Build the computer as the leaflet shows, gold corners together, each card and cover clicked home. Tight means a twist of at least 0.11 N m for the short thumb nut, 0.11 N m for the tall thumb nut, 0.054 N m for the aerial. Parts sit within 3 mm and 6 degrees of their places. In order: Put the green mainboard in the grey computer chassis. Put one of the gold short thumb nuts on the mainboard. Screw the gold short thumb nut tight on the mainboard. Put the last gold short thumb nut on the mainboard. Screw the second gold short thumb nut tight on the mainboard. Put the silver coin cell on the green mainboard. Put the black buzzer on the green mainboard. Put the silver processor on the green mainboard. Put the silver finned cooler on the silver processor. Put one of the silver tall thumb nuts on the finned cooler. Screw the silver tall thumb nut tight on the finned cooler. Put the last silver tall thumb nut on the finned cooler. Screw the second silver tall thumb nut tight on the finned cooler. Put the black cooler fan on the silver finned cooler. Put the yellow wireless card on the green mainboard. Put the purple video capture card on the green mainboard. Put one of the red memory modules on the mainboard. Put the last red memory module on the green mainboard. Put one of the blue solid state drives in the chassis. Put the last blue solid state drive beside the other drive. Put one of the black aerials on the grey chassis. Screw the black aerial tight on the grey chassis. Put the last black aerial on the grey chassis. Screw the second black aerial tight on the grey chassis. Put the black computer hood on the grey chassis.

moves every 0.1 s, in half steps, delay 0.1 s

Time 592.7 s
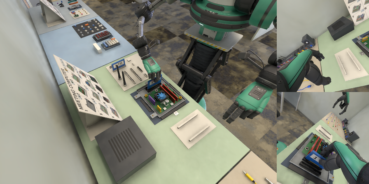C552 R516649397503599490557490418000t515539623i523554625m506554625r490543556l478541551e503602504 L585618323500600500573500569068t515495625i523412626m506411626r490460566l479461559e680598365

R500506500
R500506500
R503506501
R503506503
R503506503
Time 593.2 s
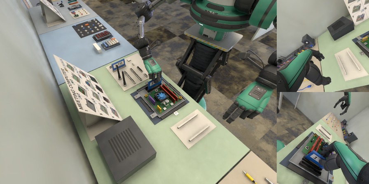C552 R517651397500599487557489419000t515539623i523554625m506554625r490543556l478541551e503602505 L585618323500600500573500569068t515495625i523412626m506411626r490460566l479461559e680598365

R500498500
R500498500
hold
hold
hold
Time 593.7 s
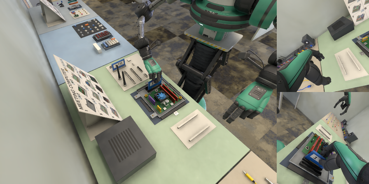C552 R517651397500599487557489419000t515539623i523554625m506554625r490543556l478541551e503602505 L586618323500600500573500569068t516495625i523412626m506411626r490460566l479461559e680598365

hold
R500492500
R500486500
R500488500
hold
hold
